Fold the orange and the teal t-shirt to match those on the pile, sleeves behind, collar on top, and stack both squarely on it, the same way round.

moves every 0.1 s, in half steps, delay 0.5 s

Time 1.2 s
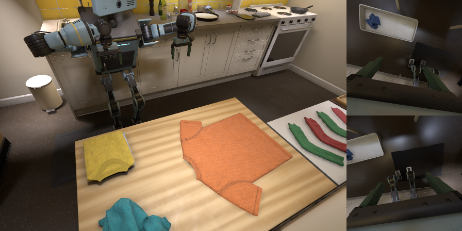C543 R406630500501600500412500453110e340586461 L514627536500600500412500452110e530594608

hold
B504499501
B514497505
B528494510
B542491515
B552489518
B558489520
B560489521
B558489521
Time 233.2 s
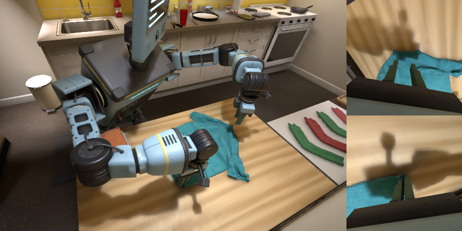C543 R511660329476596487415473454004e449602315 L577639398500600507488507401033e570592470

R519500513500496500500 B500500489
R524500516502494499500 B500500486
R529500518500492500500 B500500484
R532500521500492500500 B500500482
R534500523500492500500 B500500480
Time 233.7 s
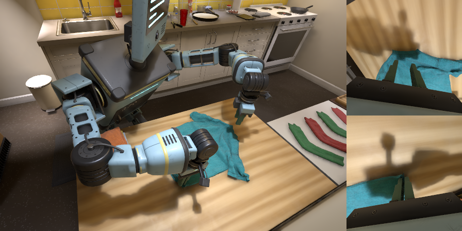C543 R511660329476596487415472455004e449602316 L577639397500600507487507401033e570592469

R534500523499492498500 B500500478
R538500526499490498500 B500500477
R538500526500490500500 B500500477
R538500526500492500500 B500500477
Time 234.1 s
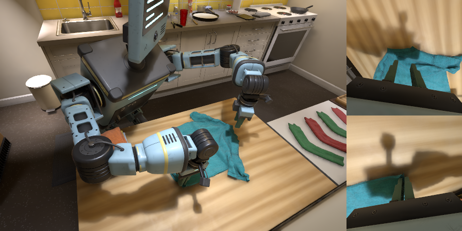C543 R511660329475596487415472454004e449602318 L574639391501600507483507402033e571592464

R537500524500492500500 B500500478
R534500523500492500500 B500500479
R532500521500492500500 B500500481
R529500518499492498500 B500500483
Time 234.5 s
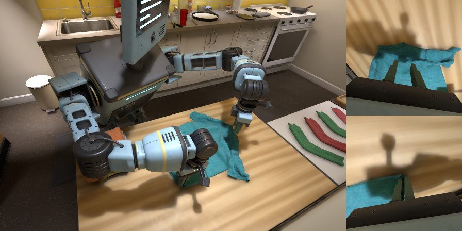C543 R511660329476596487415473454004e448603322 L570639382501600507477507403033e572592455

R524500517499494498500 B500500485
R519500515500496500500 B500500488
R516500510500496500500 B500500491
R510500505 B500500494
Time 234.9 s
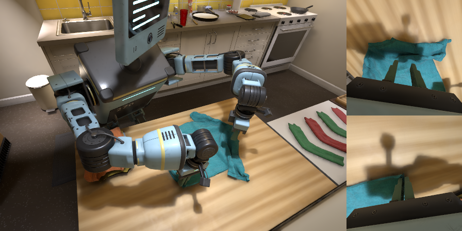C543 R511660329475596487415472455004e448603326 L566639373502600507471507405033e572592446

hold
R501500502
hold
hold
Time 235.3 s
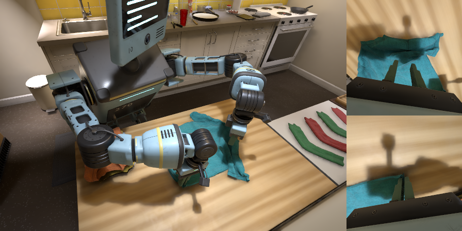C543 R511660329476596487415473455004e447603329 L562639367502600507466507406033e571592439

hold
L511508475498490501500
L522516449496480501500
L528524428494474502500
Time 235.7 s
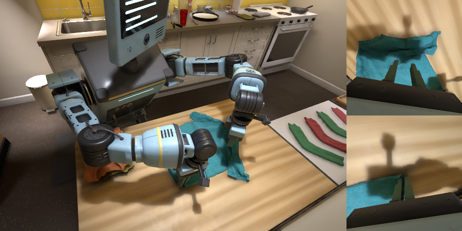C543 R511660329476596487415473455004e447603330 L561639366502600507465507406033e571592438

L532526421492472501500
L531524425492474501500
L525518440494478500500
L514510464496486499500
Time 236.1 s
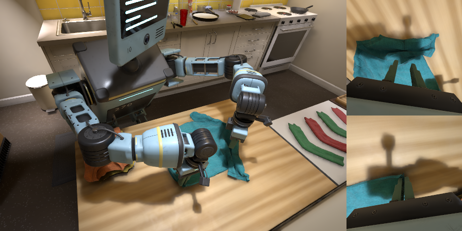C543 R511660330476596487415473455004e447603330 L563640363501600506470506405033e571592436

hold
hold
hold
L504514499500498500500e500498500
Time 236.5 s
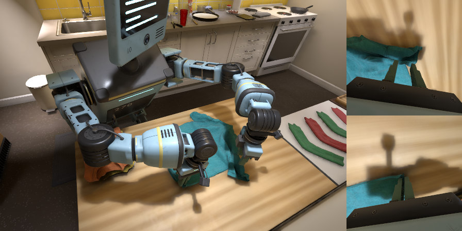C543 R511660329476596487415473455004e447603330 L569645347499600502489502401033e565596424

L508528498500496500500
L510540497499496498500
L511546496499496498500
L511548496500494500500
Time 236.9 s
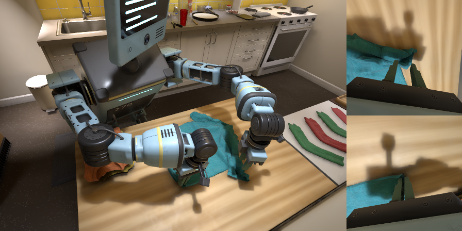C543 R511660330476596487415473455004e447603330 L570646344499600500493500400033e563598420

L511546496498494501500
L510542497498496501500
L508534499500496500500
L504520499
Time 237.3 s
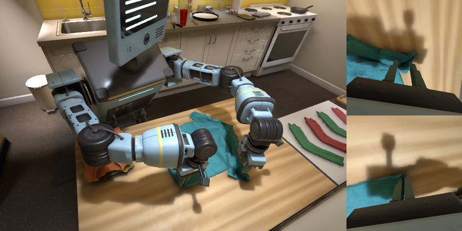C543 R511660329476596487415473455004e447603330 L572652344500600500495500400033e563599420

hold
hold
hold
hold
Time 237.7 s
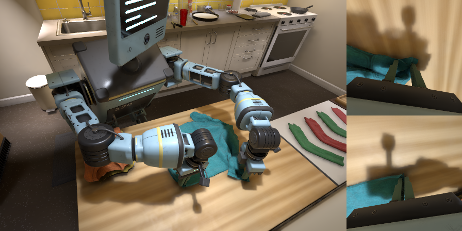C543 R511660329476596487415473455004e447603330 L574661343500600500499500400033e564604420

L501506502500500500494
L501506504500500500490
L502506506
L502506506500500500495
hold
L499506504500500500496
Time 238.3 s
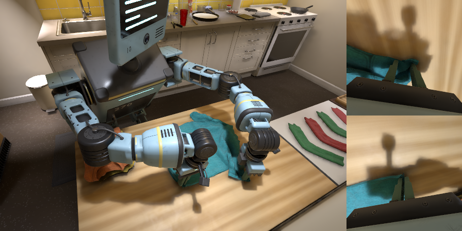C543 R511660330476596487415473455004e447603330 L574662343500600500500500400033e563606419

L500506506
L500506506500500500495
L500506506
L500506506500500500494
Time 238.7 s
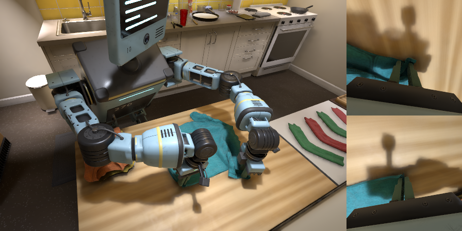C543 R511660330476596487415473455004e447603330 L575662344500600500500500400019e564605420

L500506506503500501494
L500506506
L500506506
L500506506500500500500
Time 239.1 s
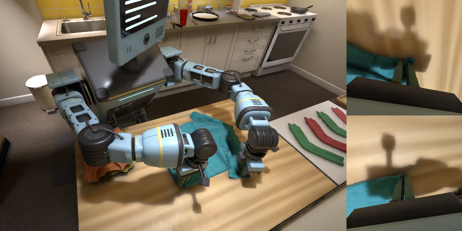C543 R511660330476596487415473455004e447603330 L575662345501600499500499400011e565605421

L501506504500500500490
hold
hold
L503494503
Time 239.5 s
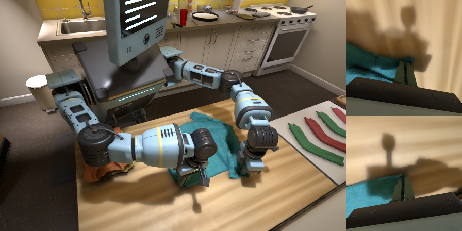C543 R511660329476596487415473455004e447603330 L575662346500600500500500400005e565605422

L507482502500498500500
L511474501500494500500e497480499
L513472502500492500500
L518478505500488500500
L523484507500486500500
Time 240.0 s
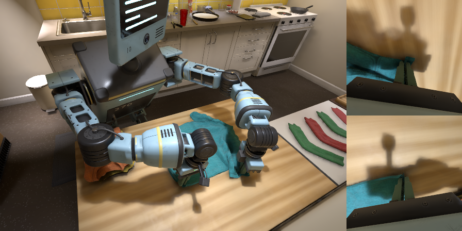C543 R511660330476596487415473455004e447603330 L575662346500600499500499400004e566605423

L528488510500482500500
L533490511500478500500
L533494513500478500500
L531498513500478500500
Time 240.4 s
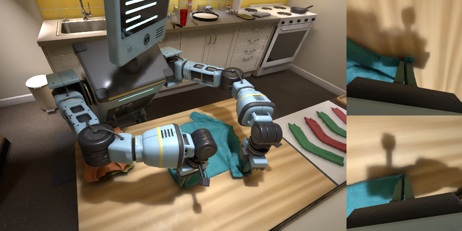C543 R511660330476596487415473455004e447603330 L577658347500600500504500400004e566602423

L529500512500478500500
L526502511500480500500
L524506509499482498500
L522508510501482497500
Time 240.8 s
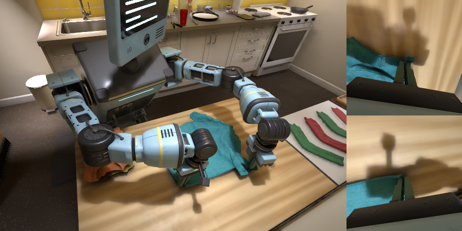C543 R511660329476596487415473455004e447603330 L582655348500600500517500401004e566601424

L518508509502484499500
L514506506500486500500
L509504503
hold
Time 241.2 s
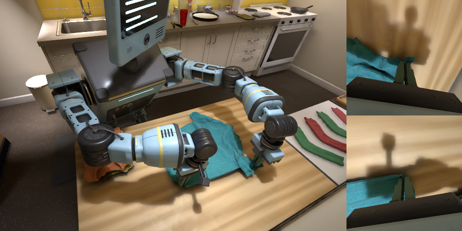C543 R511660330476596487415473455004e447603330 L589654351500600500532500405004e567602425

hold
hold
hold
R495504497501500502510 L500500494
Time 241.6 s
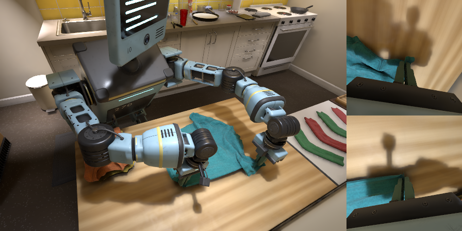C543 R511660330477596487415473455005e447603330 L592656353500600500543500410004e567603426

R490508495501500502520 L494502487499504498500
R487506492 L490502482501506497500
R487502492500500500512 L487502479500508500500
R487496493 L491502480500508500500
R491494497 L495504483500506500500
R495496497 L497502490500504500500
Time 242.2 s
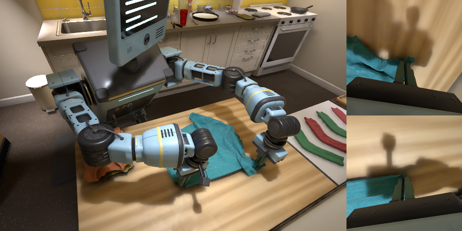C543 R511660330477596487415473455005e447603330 L592656352500600500544500410004e567603425

hold
hold
hold
R500494500500504500500
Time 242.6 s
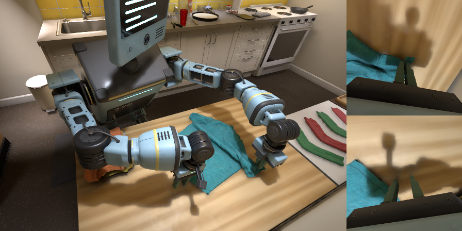C543 R508660328476596487415473455031e444604328 L590657348500600500539500408004e565604421

R500490500501506497500
R500486500501508497500
R500486500501510496500
R500484500503510495500
R500482500503512495500
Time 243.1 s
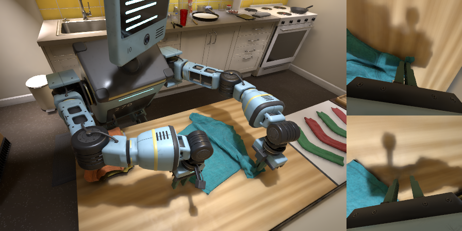C543 R508660328476596487415473455031e444603327 L590657347500600500538500407004e564604420

R500482500503514495500
R500484500503514495500
R500486500503516495500
R500488500501518496500
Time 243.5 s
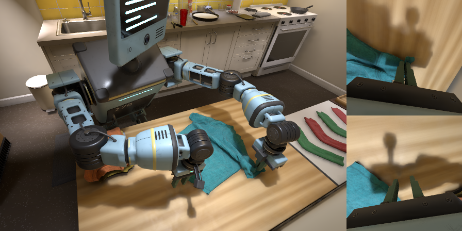C543 R508657328477597489412475459031e443602327 L590657347500600500538500407004e564604420

R500492500500520494500
R500494500502522493500
R500494500502524493500
R503496501500526494500
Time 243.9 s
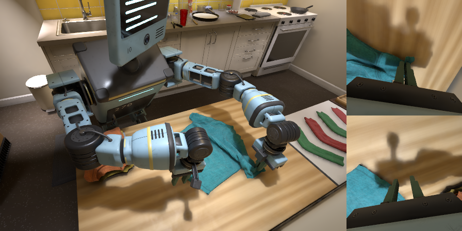C543 R508654328480598493408479468031e441601326 L590657347500600500538500407004e564604420

R503496503500530494500
R501496502501532496500
R501496502501532496500
R503496503500534494500
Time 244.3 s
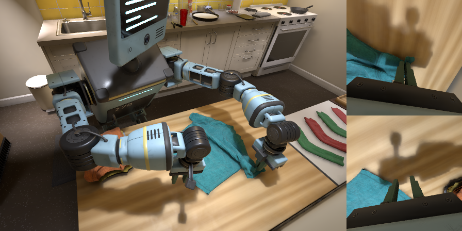C543 R508651328484599497403484482031e439600325 L590657347500600500538500407004e564604420

R503498503498534494500
R503498501499534496500
R503498501499536496500
R501498502499536496500
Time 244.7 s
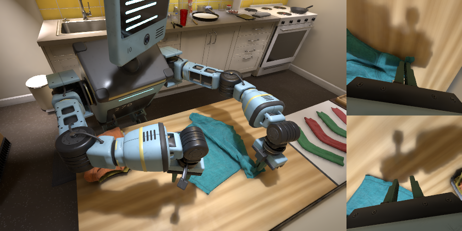C543 R508650328488599500401488503031e437600324 L590657347500600500538500407004e564604420

R501500502499534496500
R501500502499532496500
R503502501497530497500
R503502501497530499500
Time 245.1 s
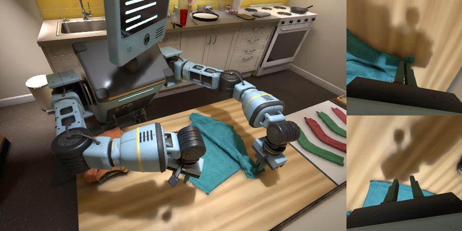C543 R509650328492600502404492528031e435600323 L590657347500600500538500407004e564604420

R501502502499530498500
R501502502499530498500
R501502502497528499500
R501502502497526499500
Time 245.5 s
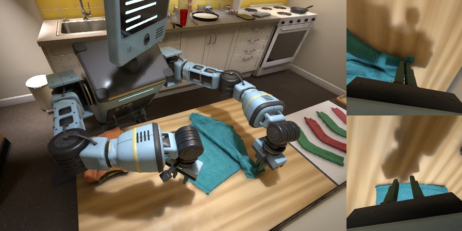C543 R509650329496600503414495552031e434600322 L590657347500600500538500407004e564604420

R500502500497526499500
R500504500499526498500e500490500
R500504500500524500500
R501502502500522500500
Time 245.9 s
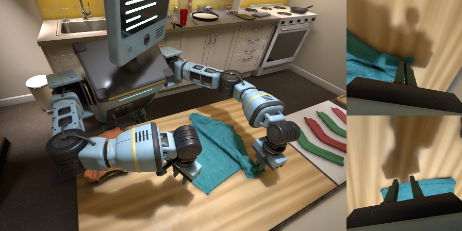C543 R509650329498600502428497570031e433600321 L590657347500600500538500407004e564604420

R501504502498520501500
R500504500497518499500
R500502500499516498500
R500502500500514500500
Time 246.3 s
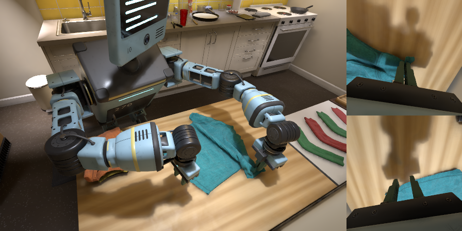C543 R509651329500600501443499582031e432599321 L590657347500600500538500407004e564604420

hold
R503500501500502500500
R500500500
R500500500
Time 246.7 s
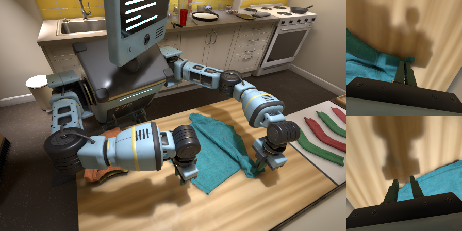C543 R509651330500600500457500590031e432599321 L590657347500600500538500407004e564604420

hold
R504500501
R523500499500494500500
R543500497500488500500
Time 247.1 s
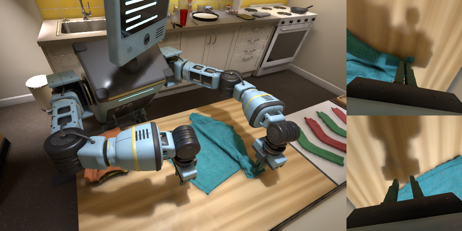C543 R509652330500600500462500593031e432599321 L590657347500600500538500407004e564604420

R563500495500482500500
R574500495500478500500
R576500495500476500500
R572504494499476498500
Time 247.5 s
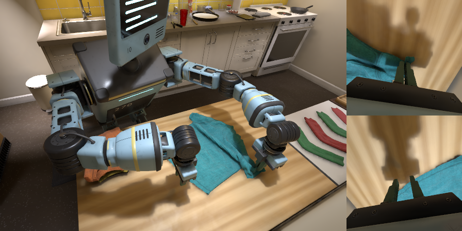C543 R510652330500600500462500593031e432599321 L590657347500600500538500407004e564604420

R561512495499478498500
R547520496499482498500
R526514496497490499500
hold
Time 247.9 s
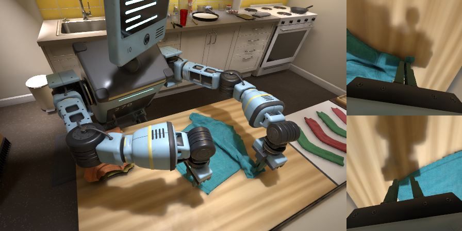C543 R522652329500600500451500587031e444600329 L590657347501600500538500407004e564604420

R500500500
R500500500500500500500
hold
hold
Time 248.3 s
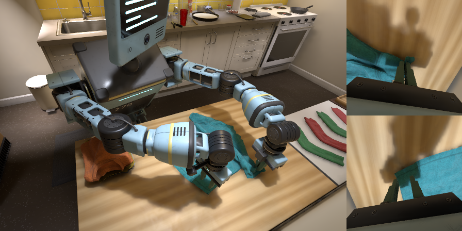C543 R535654328500600501438499579031e459603342 L590657347500600500538500407004e564604420

hold
R498512501
R498522501
R498532501
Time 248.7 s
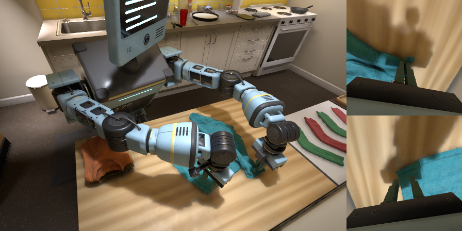C543 R536655328500600500437500578031e460603343 L590657347500600500538500407004e564604420

R498534501
R498532501
R497526499
R498514501
